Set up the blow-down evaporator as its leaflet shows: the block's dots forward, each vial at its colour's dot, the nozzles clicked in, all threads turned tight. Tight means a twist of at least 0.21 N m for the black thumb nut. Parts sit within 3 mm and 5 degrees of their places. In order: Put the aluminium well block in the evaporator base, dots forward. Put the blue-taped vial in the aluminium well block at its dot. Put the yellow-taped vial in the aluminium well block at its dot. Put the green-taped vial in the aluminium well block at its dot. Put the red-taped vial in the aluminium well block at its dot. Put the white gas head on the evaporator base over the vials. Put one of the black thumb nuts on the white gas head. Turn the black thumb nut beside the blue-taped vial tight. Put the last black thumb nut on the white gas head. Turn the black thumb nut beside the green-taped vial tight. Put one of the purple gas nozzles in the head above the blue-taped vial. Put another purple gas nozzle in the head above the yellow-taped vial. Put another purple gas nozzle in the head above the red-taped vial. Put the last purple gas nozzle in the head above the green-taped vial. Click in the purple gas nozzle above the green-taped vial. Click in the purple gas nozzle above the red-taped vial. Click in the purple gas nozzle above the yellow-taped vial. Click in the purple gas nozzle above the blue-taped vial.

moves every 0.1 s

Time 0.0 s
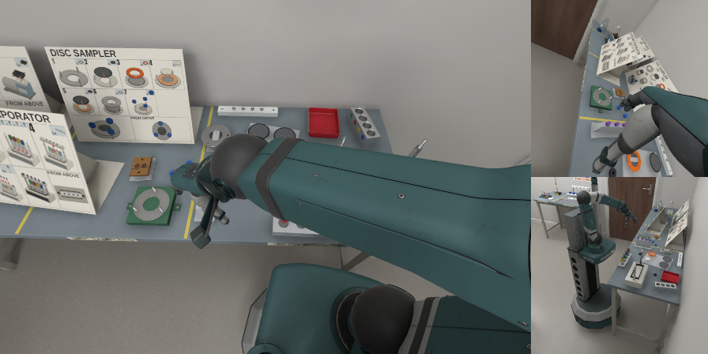C558 R471612304500600499418500557096t515488623i521606624m504606625e566532244

hold
Rm500498500
Ri498500500m500481499
Ri496500500m500456485
Ri495500500m501445462
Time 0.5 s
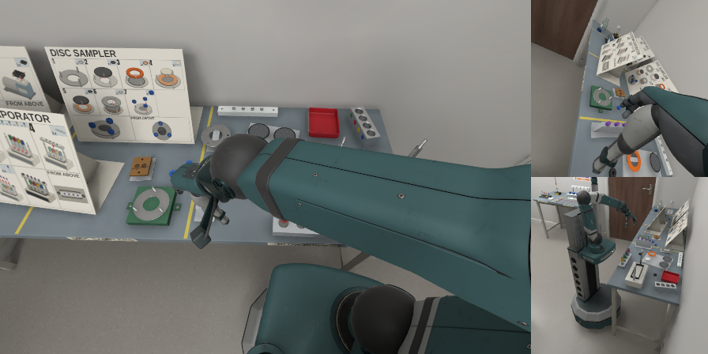C558 R471612304500600499418500557086t515488623i518605624m504572617e566532244

Rm502459456
Ri498500500m502482469
Rm501496487
Rm500499494
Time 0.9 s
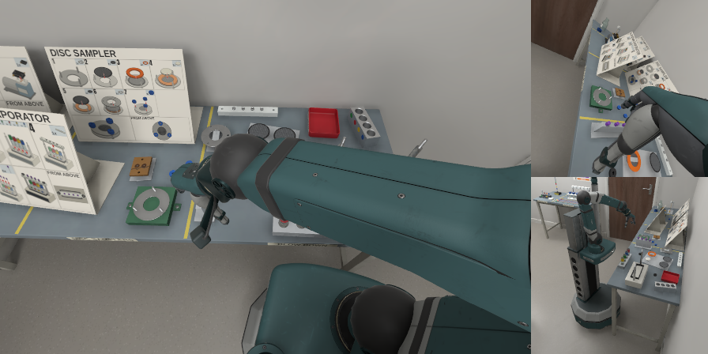C558 R471612304500600499418500557072t515488623i516605624m506544579e566532244

Rt500501500i499499500m500500495
R502501506500501500500t500505502i500495502
R505502517501503500500t500521504i500479504m500499497
R510504530502506499500t500501500i500499500m500500499
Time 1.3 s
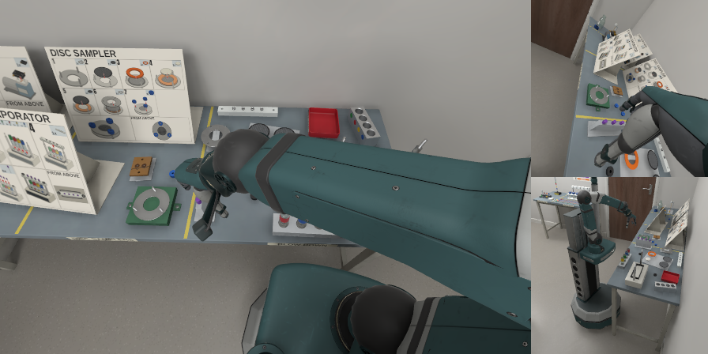C558 R472613309500600500420500560054t515499626i515593627m506543574e565532244

R516507542503508498500t500496499i500505499
R522508549503509498500m500500501
R526508552504510498500i500504499m500500501
R530507551504510498500
